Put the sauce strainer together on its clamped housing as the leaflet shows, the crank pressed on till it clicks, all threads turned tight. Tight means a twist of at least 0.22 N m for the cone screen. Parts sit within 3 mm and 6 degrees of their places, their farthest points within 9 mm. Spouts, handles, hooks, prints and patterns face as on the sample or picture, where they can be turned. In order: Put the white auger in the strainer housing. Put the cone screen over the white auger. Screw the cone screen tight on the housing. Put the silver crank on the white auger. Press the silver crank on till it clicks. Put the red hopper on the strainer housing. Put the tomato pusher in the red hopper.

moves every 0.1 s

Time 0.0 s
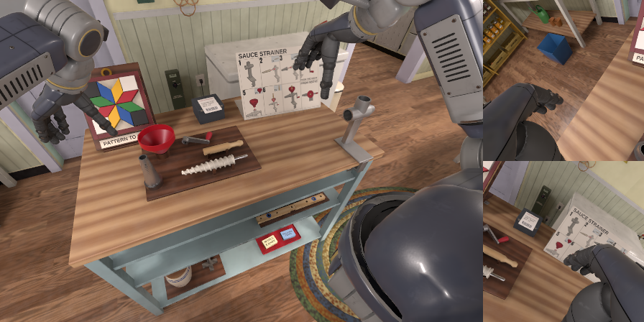C545 R539555366488599506471490595096t515488623i521606624m504606625r487607622l472604602e602559307 L415577347508600506600493493096t515512623i521394624m504394625r487393622l472396602e408532269

R500499498 L500499498t500499500i500501500m500501500r500501500
L501502500501502501500t500491501i500509501m500509500r500509500l500507504
L504507503502504503500t500488501i500513501m500512500r500512500l500509505
L510515507504509506500t500485501i500514501m500512500r500512500l501509504
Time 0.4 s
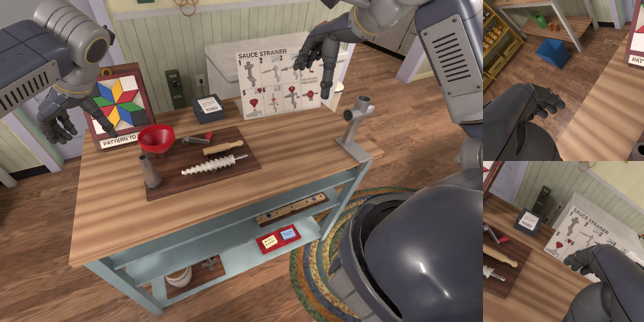C545 R539555366488599506471491595096t515488623i521606624m504606625r487607622l472604602e602559307 L417579349504600508599497488082t515502624i521406625m504404625r487403622l472403606e408533270

L518523511506514510500t500487500i500512500m500512500r500512500l501510504
L525530513508519513500t500488500i500511500m500512500r500512500l500508502
L532534515510523516500t500488500i500511500m500512500r500512500l500512501e505510508
L536536515511525517500t500495500i500505500m500510500r500510500l500511500e509510510
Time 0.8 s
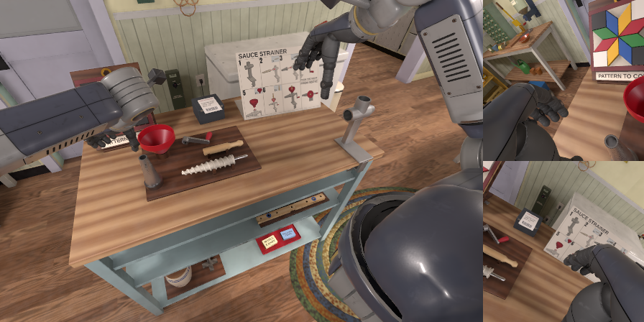C545 R539555366488599506471491595096t515488623i521606624m504606625r487607622l472604602e602559307 L428593356487597522589521459052t515486625i521420626m504419625r488419622l473417609e409537272

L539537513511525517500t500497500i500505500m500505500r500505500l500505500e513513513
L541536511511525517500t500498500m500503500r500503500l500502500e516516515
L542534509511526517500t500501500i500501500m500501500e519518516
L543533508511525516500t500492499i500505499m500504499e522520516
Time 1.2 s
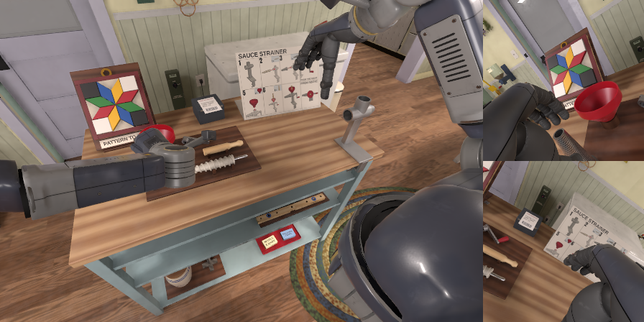C545 R539555366488599506471491595096t515488623i521606624m504606625r487607622l472604602e602559307 L446609362476586545558550435047t515485624i521423626m504423625r488423622l473421609e416544278

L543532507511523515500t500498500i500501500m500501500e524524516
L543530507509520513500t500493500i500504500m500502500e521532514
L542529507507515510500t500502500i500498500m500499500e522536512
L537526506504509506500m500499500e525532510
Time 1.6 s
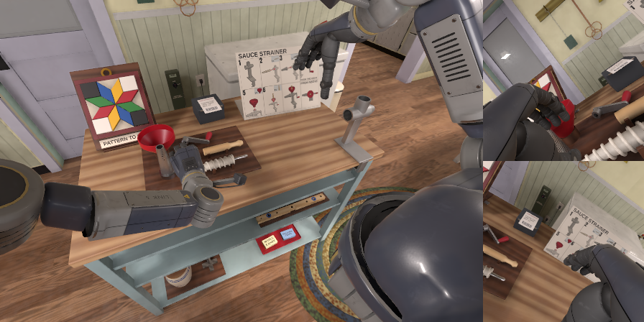C545 R539555366488599506471491595096t515488623i521606624m504606625r487607622l472604602e602559307 L465622366476575561529566430041t515481624i521425625m504425625r488423622l473421609e426556285

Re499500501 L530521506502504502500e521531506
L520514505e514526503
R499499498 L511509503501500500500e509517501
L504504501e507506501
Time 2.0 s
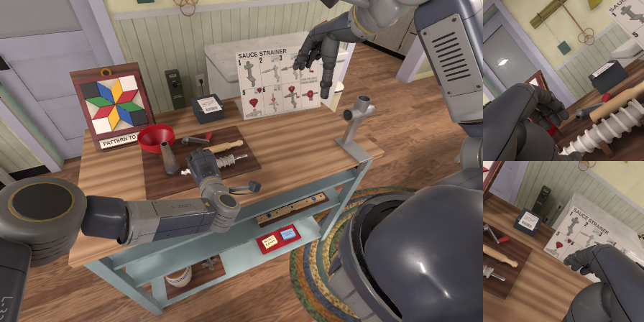C545 R538555366488599506471491595096t515488623i521606624m504606625r487607622l472604602e602559307 L473628369476574563527567431044t515483624i521424625m504424625r488423622l473421609e433567286

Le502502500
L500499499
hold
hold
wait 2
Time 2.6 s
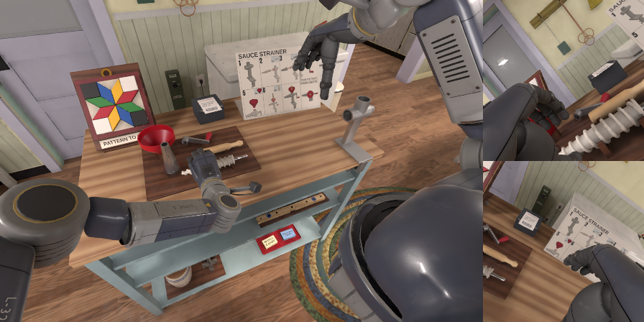C545 R538555366488599506471491595096t515488623i521606624m504606625r487607622l472604602e602560307 L474629369476574563527567431044t515483624i521424625m504424625r488423622l473421609e434568286

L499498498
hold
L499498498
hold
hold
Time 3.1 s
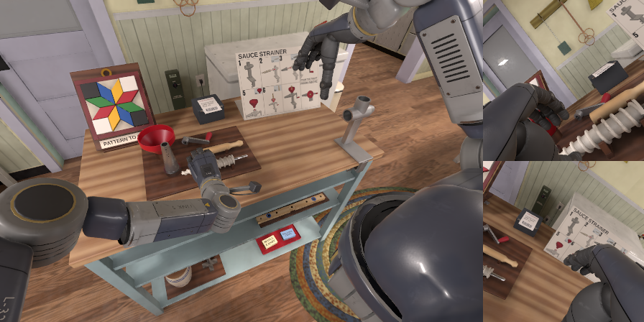C545 R538555366488599506471491595096t515488623i521606624m504606625r487607622l472604602e602559307 L473628369476574563527567431044t515483624i521424625m504424625r488423622l473421609e433568286

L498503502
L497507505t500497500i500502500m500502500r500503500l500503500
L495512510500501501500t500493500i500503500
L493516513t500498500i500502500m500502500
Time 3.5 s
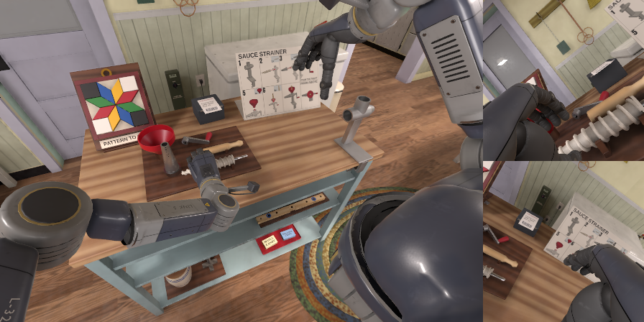C545 R538555366488599506471491595096t515488623i521606624m504606625r487607622l472604602e602559307 L472632372476574563526567431040t515480624i521425625m504425625r488425622l472423609e434570286

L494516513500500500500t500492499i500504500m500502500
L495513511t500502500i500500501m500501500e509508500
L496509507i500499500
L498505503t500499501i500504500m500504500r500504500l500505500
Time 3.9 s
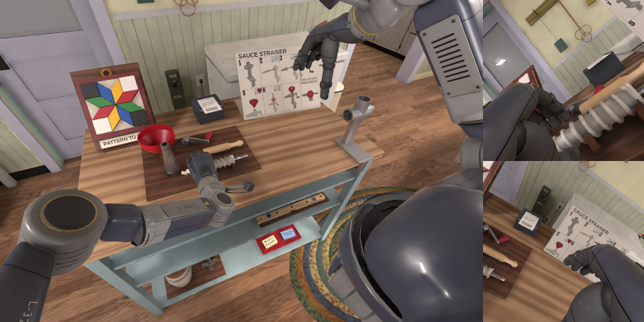C546 R538555366488599506471491595096t515488623i521606624m504606625r487607622l472604602e602559307 L470638377476574563526567430036t515477624i521427626m504427625r488426622l472424609e437574286

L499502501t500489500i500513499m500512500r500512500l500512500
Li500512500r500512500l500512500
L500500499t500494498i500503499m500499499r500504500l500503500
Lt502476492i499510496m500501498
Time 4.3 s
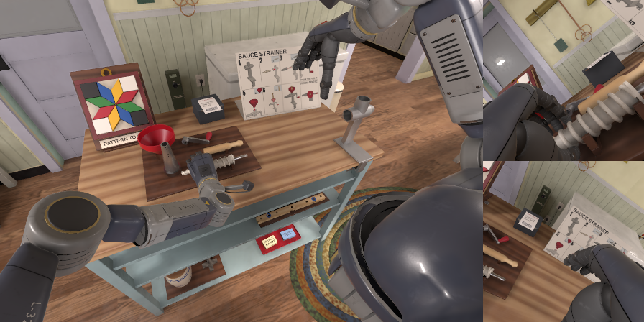C545 R538555366488599506471491595096t515488623i521606624m504606625r487607622l472604602e602559307 L470639378476574563526567431029t515476625i521432626m504433626r488436622l472435609e438575286

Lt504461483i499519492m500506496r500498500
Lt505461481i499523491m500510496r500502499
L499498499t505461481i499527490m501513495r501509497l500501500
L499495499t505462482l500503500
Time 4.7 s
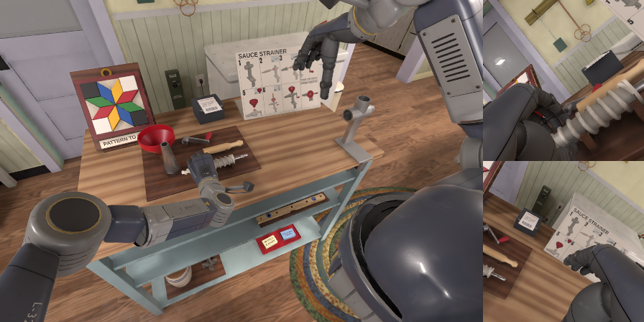C546 R538555366488599506471491595096t515488623i521606624m504606625r487607622l472604602e602559307 L470639378476574562526567430026t515471623i520430625m504431625r487434622l472433609e438575286

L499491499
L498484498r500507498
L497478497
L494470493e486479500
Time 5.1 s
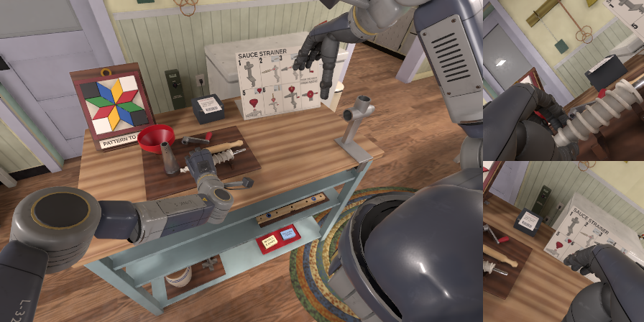C546 R538555366488599506471491595096t515488623i521606624m504606625r487607622l472604602e602559307 L469634377476574563526567430025t516472624i519431625m504433625r487437621l472435609e435572286

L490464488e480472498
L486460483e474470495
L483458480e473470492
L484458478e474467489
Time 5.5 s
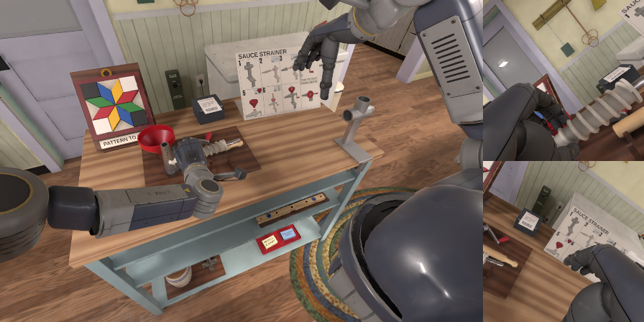C545 R538555365488599506471491595096t515488623i521606624m504606625r487607622l472604602e602559307 L463616371476574563526567431025t516472624i519431625m504433625r487437621l472435609e424558284

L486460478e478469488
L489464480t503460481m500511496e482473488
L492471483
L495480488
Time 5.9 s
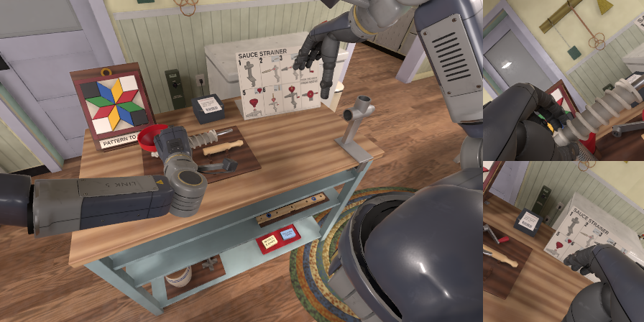C545 R539555366488599506471491595096t515488623i521606624m504606625r487607622l472604602e602559307 L459601363476574563526567430025t516472624i519431625m504433625r487437621l472435609e415546279

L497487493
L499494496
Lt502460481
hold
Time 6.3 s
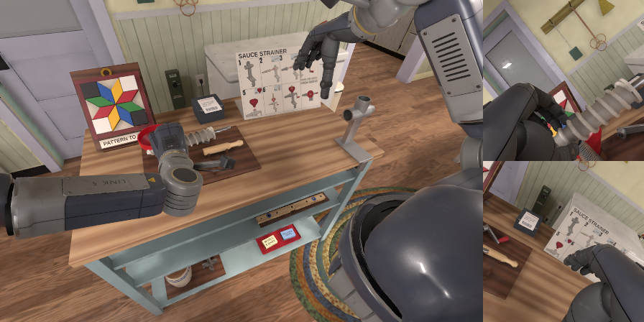C545 R539555366488599506471491595096t515488623i521606624m504606625r487607622l472604602e602559307 L458598361476574562526567430025t516472624i518431625m504433625r487437621l472435609e414544277

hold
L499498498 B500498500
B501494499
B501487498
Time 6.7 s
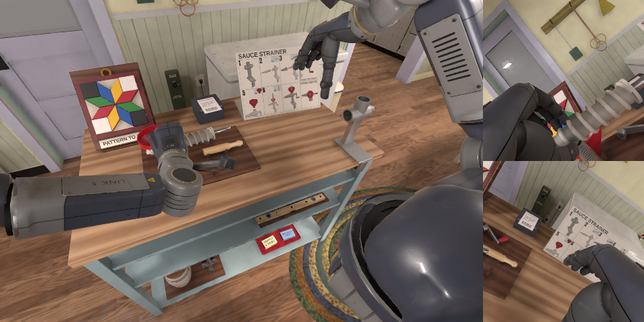C545 R539555366488599506471490595096t515488623i521606624m504606625r487607622l472604602e603559307 L458598361476574563526567430025t516472624i518431625m504433625r487437621l472435609e414544278

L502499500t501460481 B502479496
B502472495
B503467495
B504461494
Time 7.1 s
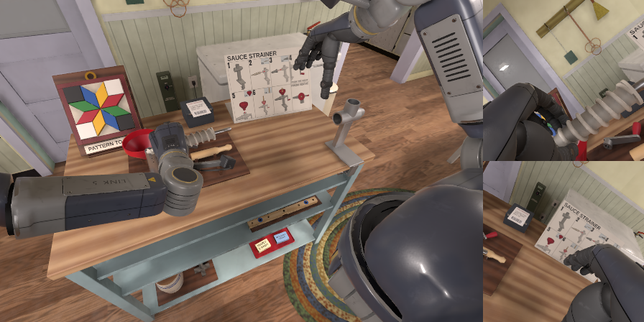C545 R539555366488599506471491595096t515488623i521606624m504606625r487607622l472604602e602559307 L458598361476574563526567430025t515472624i518431625m504433625r487437621l472435609e414544278

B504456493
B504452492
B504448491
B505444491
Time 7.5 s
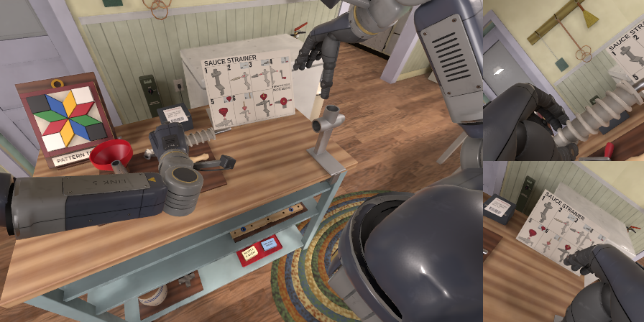C545 R539555366488599506471491595096t515488623i521606624m504606625r487607622l472604602e602559307 L458598361476574563526567430025t515472624i518431625m504433625r487437621l472435609e414544278

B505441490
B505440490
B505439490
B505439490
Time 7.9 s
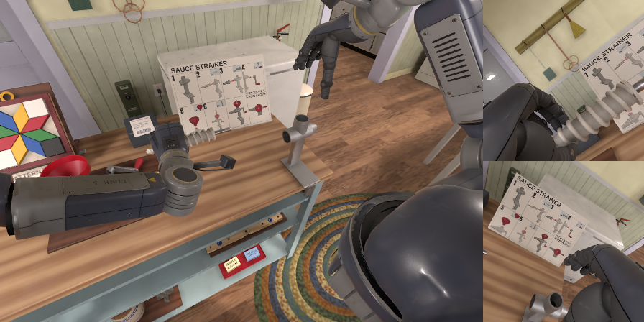C546 R539555366488599506471491595096t515488623i521606624m504606625r487607622l472604602e602559307 L458598361476574562526567430025t515472624i518431625m504433625r487437621l472435609e414544277

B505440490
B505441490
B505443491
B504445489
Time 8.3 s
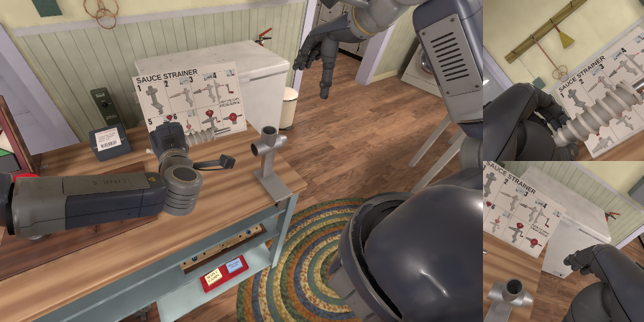C545 R539554366488599507471490595096t515488623i521606624m504606625r487607622l472604602e605560311 L458597362476574563526567431025t515472624i518431625m504433625r487437621l472435609e418545282

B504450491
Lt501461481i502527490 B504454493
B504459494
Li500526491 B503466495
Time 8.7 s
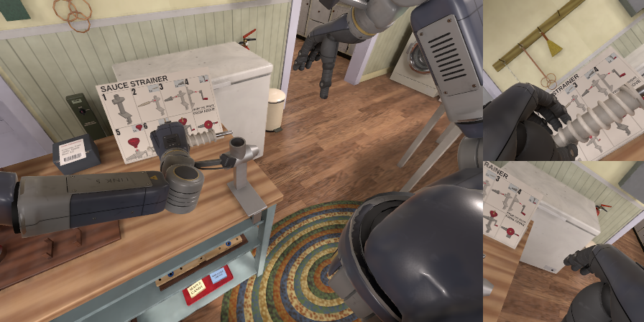C545 R539555367487599506471491595096t515488623i521606624m504606625r487607622l472604602e601560310 L458598363476574562526567430026t513473624i523432625m504433625r487435622l472435609e414545280

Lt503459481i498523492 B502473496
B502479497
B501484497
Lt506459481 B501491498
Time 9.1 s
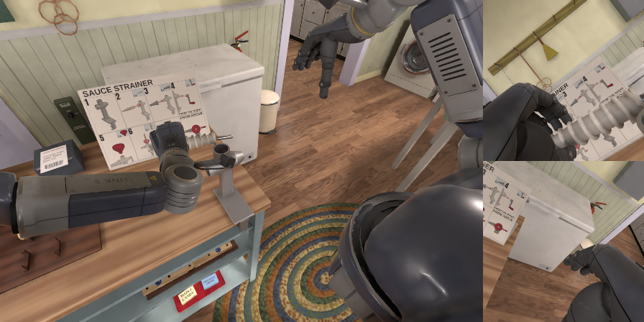C545 R539555367488599506471490595096t515488623i521606624m504606625r487607622l472604602e602560310 L458598363476574563526567431026t511473624i522433625m504433625r487434622l472435609e415545281

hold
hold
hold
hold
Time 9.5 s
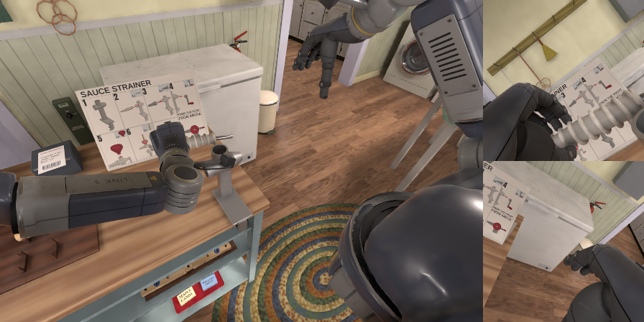C545 R539555367488599506471490595096t515488623i521606624m504606625r487607622l472604602e602560311 L458598363476574563526567431026t512473624i522433625m504433625r487434622l472435609e415545281

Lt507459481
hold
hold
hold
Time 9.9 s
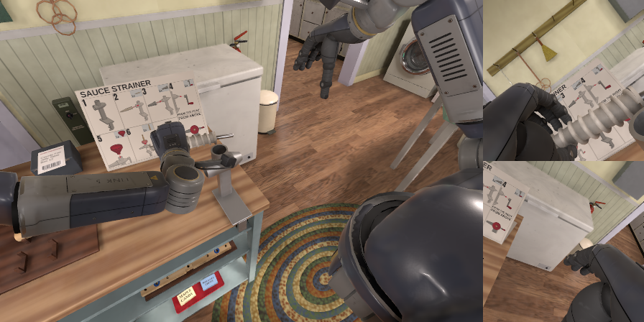C545 R539555368488599506471490595096t515488623i521606624m504606625r487607622l472604602e602560310 L458598363476574563526567431026t513473624i522433625m504433625r487435622l472435609e415545281

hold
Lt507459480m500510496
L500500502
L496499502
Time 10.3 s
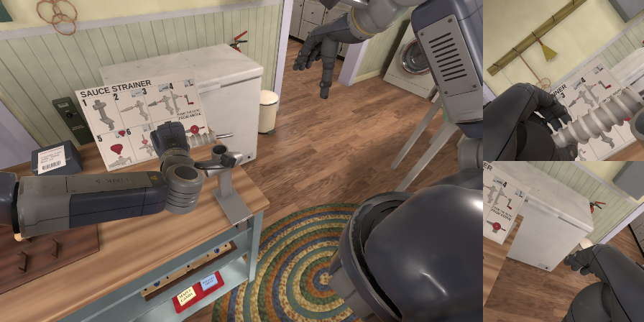C545 R539555368488599506471490595096t515488623i521606624m504606625r487607622l472604602e602560310 L458598363476574563526567431026t513473624i522432625m504433625r487435622l472435609e415545281

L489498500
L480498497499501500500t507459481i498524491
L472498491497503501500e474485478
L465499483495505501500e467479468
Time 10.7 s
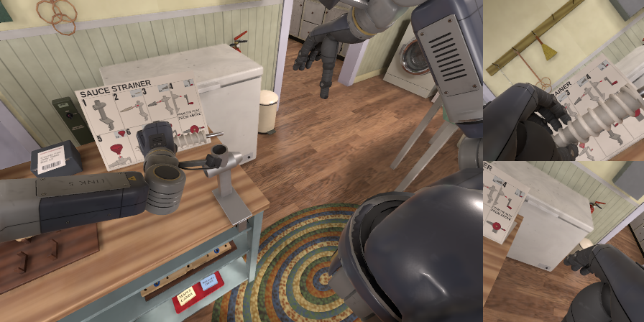C545 R539555368488599506471490595096t515488623i521606624m504606625r487607622l472604602e602560310 L451597362477575562525566429026t514473624i521432626m504433625r487436621l472435609e408542275

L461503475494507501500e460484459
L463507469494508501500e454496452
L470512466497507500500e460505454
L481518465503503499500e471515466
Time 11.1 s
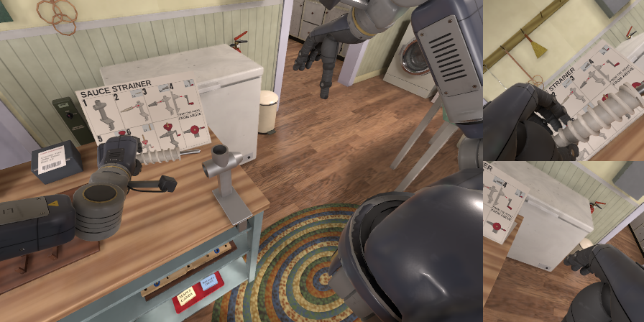C545 R539555368488599506471490595096t515488623i521606624m504606625r487607622l472604602e603560310 L434599347482579558515561422026t515473624i521432626m504433625r487436621l472435609e391539258

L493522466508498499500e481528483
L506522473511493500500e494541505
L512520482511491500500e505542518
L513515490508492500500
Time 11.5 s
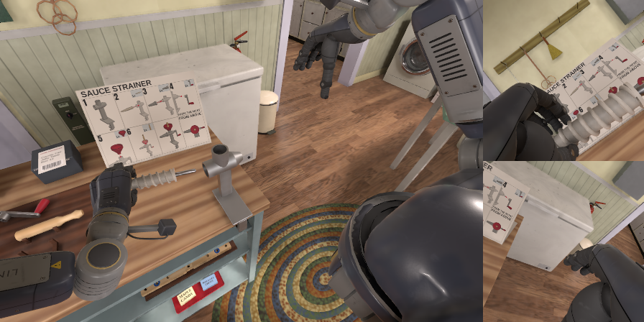C545 R539555368488599506471490595096t515488623i521606624m504606625r487607622l472604602e603560310 L434608335478570568521571433026t515473624i521432625m504433625r487436621l472435609e388555258

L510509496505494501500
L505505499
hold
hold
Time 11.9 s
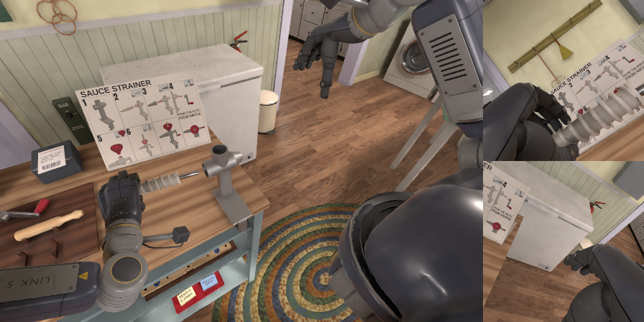C545 R539555368488599506471490595096t515488623i521606624m504606625r487607622l472604602e603560310 L436610333473567570523575438026t515473624i521432625m504433625r487436621l472435609e390561263

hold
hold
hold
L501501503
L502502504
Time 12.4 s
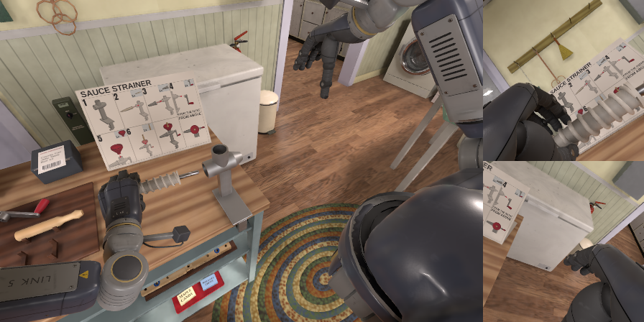C545 R539555368488599506471490595096t515488623i521606624m504606625r487607622l472604602e603560310 L436610334473567570523575438026t515473624i521432625m504433625r487436621l472435609e390561263

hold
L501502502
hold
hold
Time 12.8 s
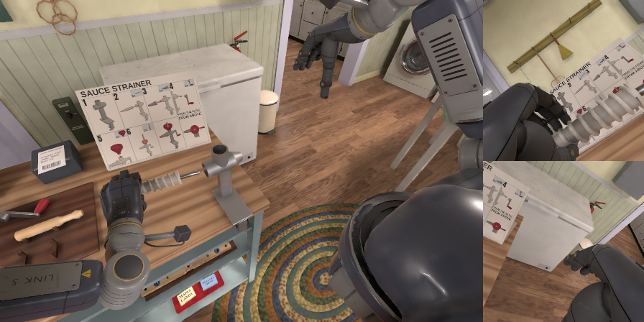C545 R539555368488599506471490595096t515488623i521606624m504606625r487607622l472604602e603560310 L437610334473567570523575438026t515473624i521432625m504433625r487436621l472435609e391561263

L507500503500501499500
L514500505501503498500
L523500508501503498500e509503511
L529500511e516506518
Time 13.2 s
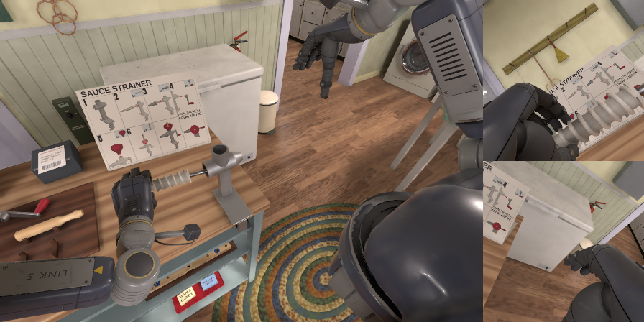C545 R539555368488599506471490595096t515488623i521606624m504606625r487607622l472604602e603560310 L444610336477567571523575437026t515473624i521432625m504433625r487436621l472435609e393563266

L528501512500500499500e517507518
L522501511
L513500508
L506500507
